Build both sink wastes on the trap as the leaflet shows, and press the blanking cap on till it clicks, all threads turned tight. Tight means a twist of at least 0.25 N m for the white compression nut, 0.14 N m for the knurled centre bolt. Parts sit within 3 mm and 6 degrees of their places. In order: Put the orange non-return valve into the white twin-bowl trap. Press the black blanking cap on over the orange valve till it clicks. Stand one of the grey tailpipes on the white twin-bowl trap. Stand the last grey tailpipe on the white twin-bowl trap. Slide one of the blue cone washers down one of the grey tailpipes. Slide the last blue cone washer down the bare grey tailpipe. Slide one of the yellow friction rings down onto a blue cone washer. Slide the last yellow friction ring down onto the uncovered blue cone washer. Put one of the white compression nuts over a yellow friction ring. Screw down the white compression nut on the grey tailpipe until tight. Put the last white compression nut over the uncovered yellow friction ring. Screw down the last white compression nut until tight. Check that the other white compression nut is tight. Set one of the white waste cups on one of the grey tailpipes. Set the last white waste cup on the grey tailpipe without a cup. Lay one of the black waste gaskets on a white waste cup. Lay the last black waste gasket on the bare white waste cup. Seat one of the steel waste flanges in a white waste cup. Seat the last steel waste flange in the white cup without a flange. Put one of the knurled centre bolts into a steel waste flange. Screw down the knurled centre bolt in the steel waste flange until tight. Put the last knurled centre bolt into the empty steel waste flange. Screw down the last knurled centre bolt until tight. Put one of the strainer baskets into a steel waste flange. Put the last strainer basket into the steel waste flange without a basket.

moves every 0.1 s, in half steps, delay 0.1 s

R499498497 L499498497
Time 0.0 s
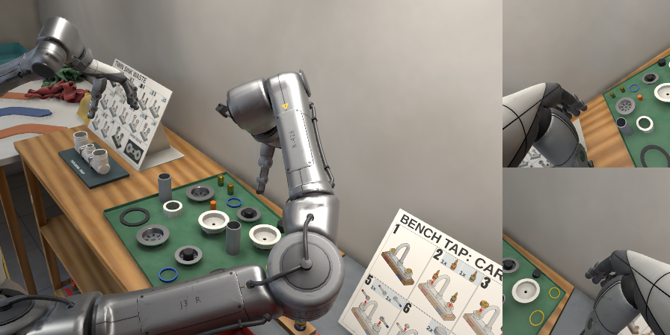C531 R522629461500600500575500566104t509490633i525612635m507613635r489613631e521609364 L415626535500600500425500434104t509510633i525388635m507387635r489387631e320621527

R499494497 L499494497
R499486497e501490503 L499486497e505490503
R499474497e501478503 L500472496e505478503
R498462495e501464503 L498460495e504464502
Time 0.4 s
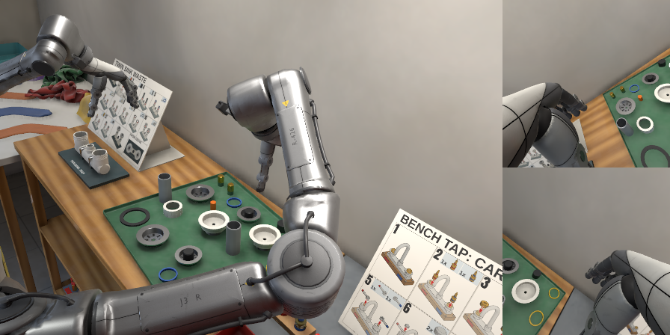C531 R522627461500600500575500566104t509490633i525612635m507613635r489613631e521608364 L415624535500600500425500434104t509510633i525388635m507387635r489387631e320621527

R498454495e499458502 L498452495e506458501
R499444497e498454504 L499444497e510456503
R499448497e499456506 L499446497e510460503
R499452497e500458504 L499452497e507460504
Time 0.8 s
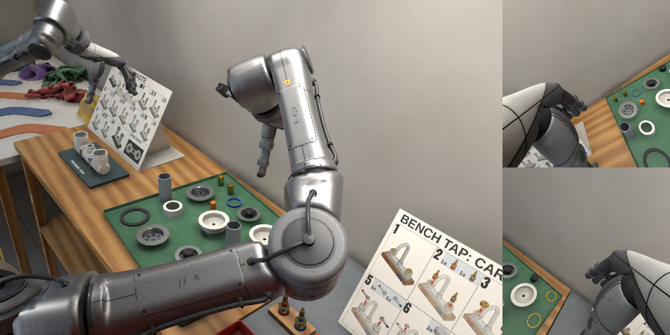C531 R522617461500600500575500566104t509490633i525612635m507613635r489613631e521599364 L415614535500600500425500434104t509510633i525388635m507387635r489387631e320612527

R499452497e501456503 L499454497e505458503
R500452496e501456503 L499454497e504456502
R500450496e499454502 L499450497e505454503
R500454496e500458504 L498452495e506458501
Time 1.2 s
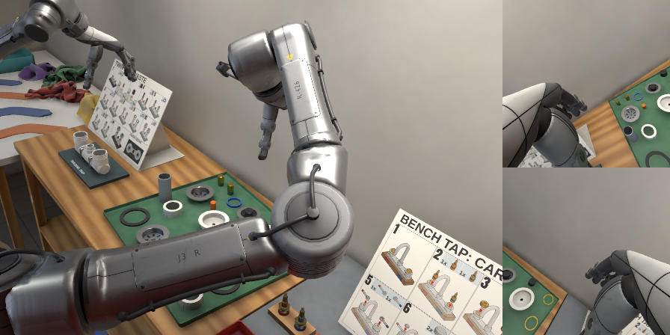C531 R522607461500600500575500566104t509490633i525612635m507613635r489613631e521589364 L415605535500600500425500434104t509510633i525388635m507387635r489387631e320602527

R499458497e500460504 L500456496e505462503
R499458497e500460504 L499456497e505462503
R499454497e501458503 L499454497e505460503
R499452497e501456503 L499452497e505458503
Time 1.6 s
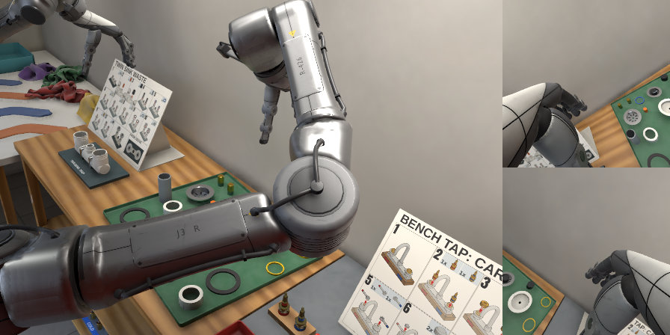C531 R522598461500600500575500566104t509490633i525612635m507613635r489613631e521580364 L415595535500600500425500434104t509510633i525388635m507387635r489387631e321593527

R497452496e501456503 L498452495e505456503
R498456495e501458503 L498456495e504458502
R500464496e502462501 L499462497e502462501
R500474496e502474501 L499472497e502472501
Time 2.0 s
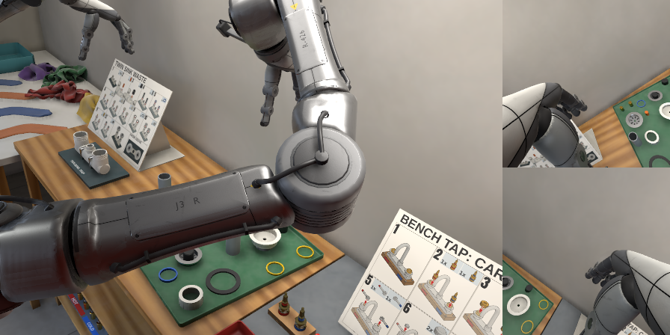C531 R522589461500600500575500566104t509490633i525612635m507613635r489613631e521570364 L415586535500600500425500434104t509510633i525388635m507387635r489387631e320583527

R499486497e501490503
hold
hold
L499496497
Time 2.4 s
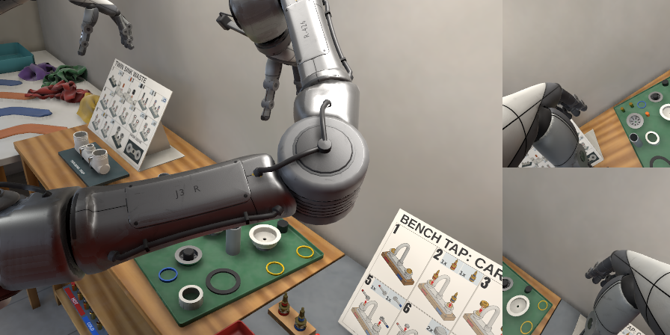C531 R522587461500600500575500566104t509490633i525612635m507613635r489613631e522566364 L415584535500600500425500434104t509510633i525388635m507387635r489387631e320579527

hold
hold
B500500495
B500500484
B500500470
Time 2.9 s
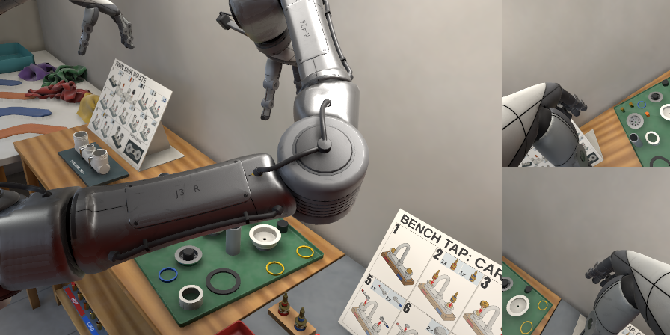C531 R522587460500600500575500566104t509490633i525612635m507613635r489613631e521566363 L416584535500600500424500434104t509510633i525388635m507387635r489387631e320579527

B500500456
B500500445
B500500436
B500500428
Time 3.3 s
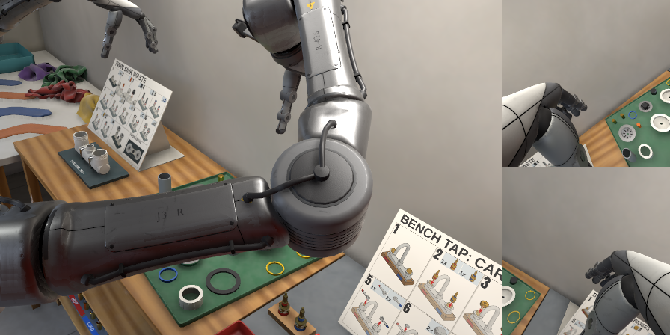C531 R531587442500600500583500556104t509490633i525612635m507613635r489613631e519566346 L434584529500600500417500444104t509510633i525388635m507387635r489387631e339579532

R497498496 B500500424
B500500423
B500500424
B500500427
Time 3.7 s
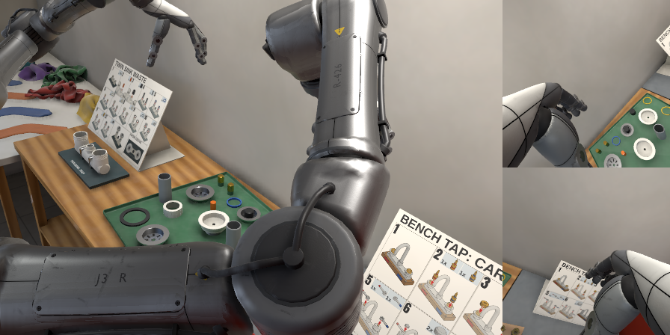C531 R541587407500600500593500537104t509490633i525612635m507613635r489613631e509566315 L465584512500600500407500463104t509510633i525388635m507387635r489387631e372579536

B500500434
B500500443
B500500454
B500500467
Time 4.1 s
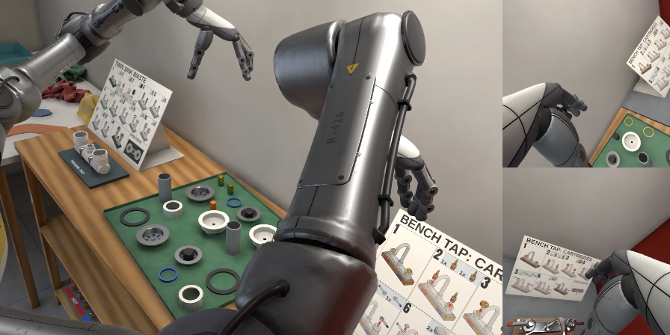C531 R544587373500600500598500519104t509490633i525612635m507613635r489613631e494566290 L490584491500600500402499481104t509510633i525388635m507387635r489387631e403579533

B500500481
hold
hold
hold
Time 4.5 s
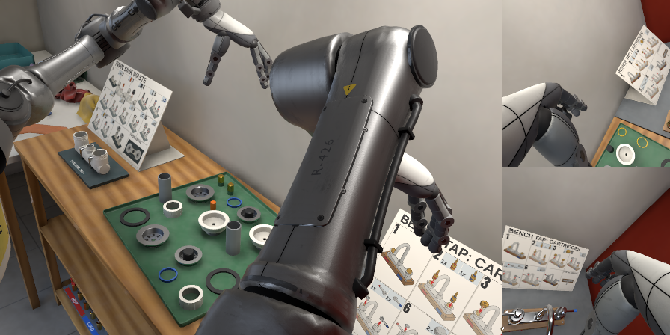C531 R543587362500600500599500512104t509490633i525612635m507613635r489613631e488566282 L497584483500600500401500488104t509510633i525388635m507387635r489387631e413579531

hold
hold
hold
hold
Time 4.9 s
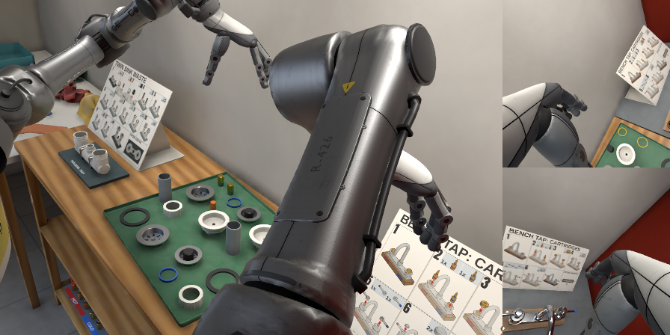C531 R543587363500600500599500512104t509490633i525612635m507613635r489613631e488566283 L497584484500600500401500488104t509510633i525388635m507387635r489387631e413579531

Lr500507501
Lr499535497
Li501500500r499565471
Lr500558448
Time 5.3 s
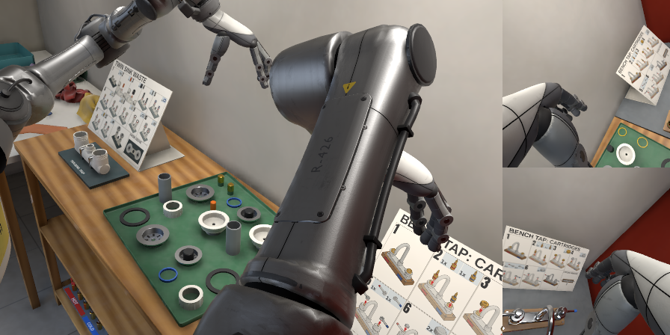C531 R543587363500600500599500512104t509490633i525612635m507613635r489613631e488566283 L497584484500600500401500488104t509510633i525388635m507387635r488399632e413579531

Lr500531446
Lr501507472
hold
Lr501500496
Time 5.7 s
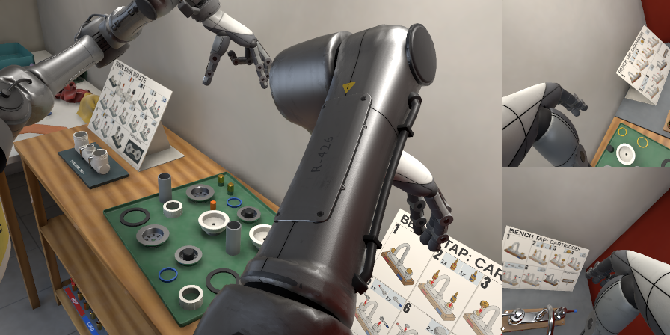C531 R543587363500600500599500512104t509490633i525612635m507613635r489613631e488566283 L497584484500600500401500488104t509510633i526388635m507387635r489457575e413579531

L498498499
L504504505498498499500
L514516517497494496500e510528499
L524532531497490496500e514550499
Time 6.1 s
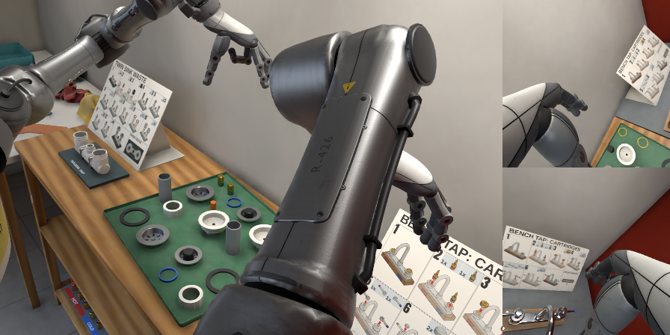C531 R543587363500600500599500512104t509490633i525612635m507613635r489613631e488566283 L497584484500600499401500487104t509510633i526388635m507387635r489457572e413579531

Re503504504 L534548550496484495500e513570498
L538566569494478494500e506586497
L533586586495472493500e497604494
L519602602496466495500e484610491
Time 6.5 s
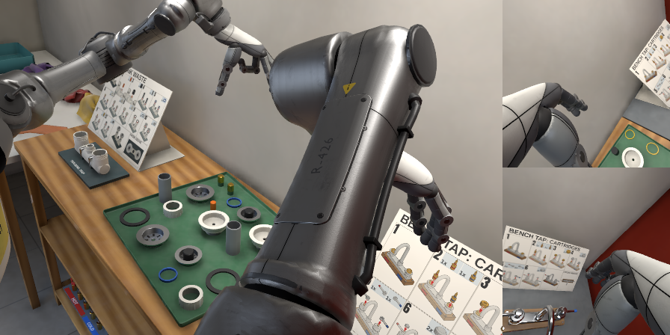C531 R543587362500600500599500512104t509490633i525612635m507613635r489613631e489567283 L504594494503600496403502477104t509510633i526388635m507387635r489457572e414592531

L501616615499462497500e468616487
L481628622502460501500e459614482
L462634623504458505500e450606479
L446628616505460507500e444594476
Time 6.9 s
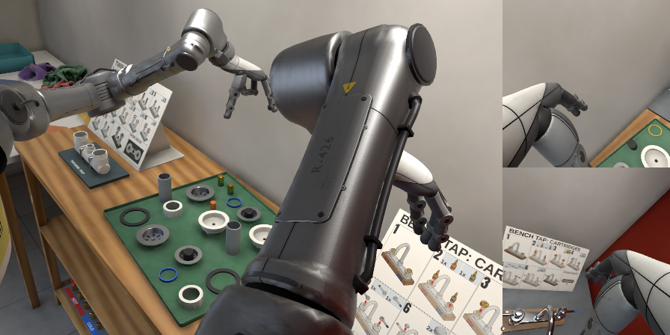C531 R543587363500600500599500512104t509490633i525612635m507613635r489613631e488566283 L506618518507600494412503452104t509510633i526388635m507387635r489457572e407616528

L436614600507464508500e444578476
L436592579509470509500e452560479
L446568557507478508500e466540484
L465538531506488506500e482522490
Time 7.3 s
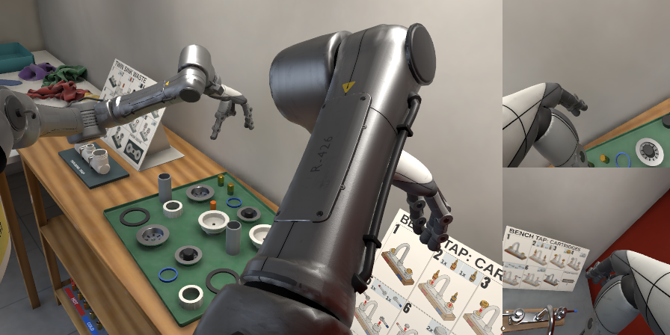C531 R543587363500600500599500512104t509490633i525612635m507613635r489613631e488567283 L494642540502600497427500432104t509510633i526388635m506387635r489457572e395633524

L484514512
L496500500502498501500
hold
hold
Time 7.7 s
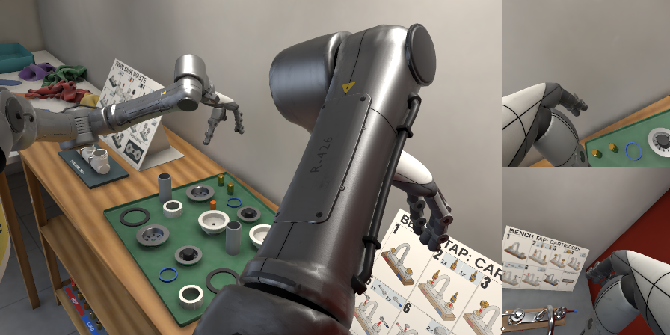C531 R543587363500600500599500512104t509490633i525612635m507613635r489613631e488567283 L489647545500600500431500428104t509510633i526388635m506387635r489457572e391636523

hold
hold
L497496496
L497494494
hold
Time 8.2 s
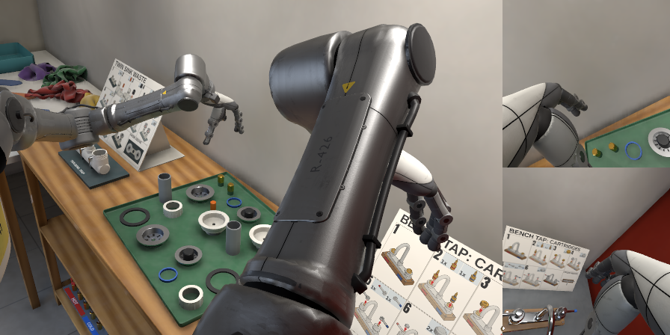C531 R543587363500600500599500512104t509490633i525612635m507613635r489613631e489567283 L489647544500600500431500428104t509510633i526388635m506387635r489457572e391636523

hold
hold
L499486497t501495501i500503501m500503500
L497480496t501492501i500507501m500506500
L493502492502506501500t502490500i500510500m500509500
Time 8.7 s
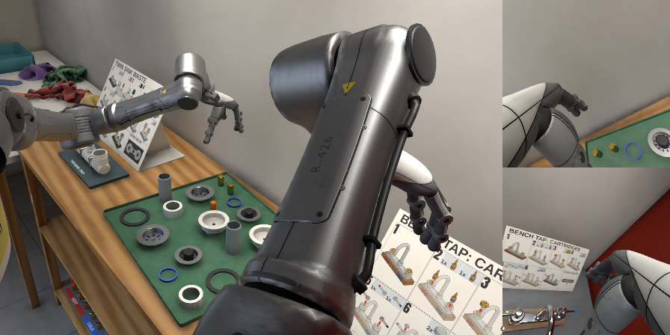C531 R543587363500600500599500512104t509490633i525612635m507613635r489613631e489567283 L489645544500600500431500428102t509507634i526389635m506389635r489457572e392635523

L487538486502512501500t502490500i500510500m500510500
L483570481500516500500t502490500i500509499m500511500
L481586480498520499500t502490500i500509500m500511500
L483594481500526500500t502490500i500510500m500511500
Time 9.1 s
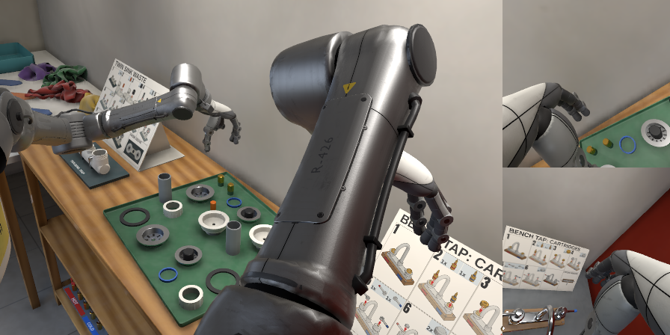C531 R543587363500600500599500512104t509490633i525612635m507613635r489613631e489567283 L487655542500600500425500434076t511494634i526403635m506402635r489457572e387638521

L483596481501530498500t502489500i500511500m500511500
L483592481501532498500t502490500i500511500m500511500
L484582484498532499500t502491500i500511500m500511500
L487566486498528499500t501491500i500511500m500511500
